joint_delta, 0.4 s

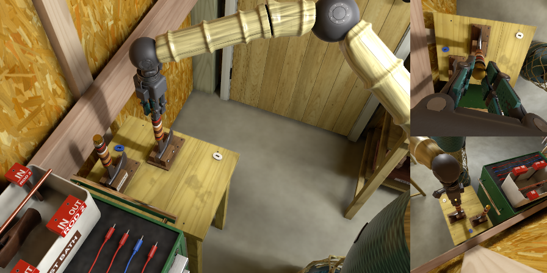R joints 119 8 55 69 -51 -75 -51, 880 62 292, 0 0 -100, -99 -13 0, 24. Torso joints 561. Camera 285 525 1215, 36 -43 -82, -76 -65 0

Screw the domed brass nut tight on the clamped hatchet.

R540468417502590542978488
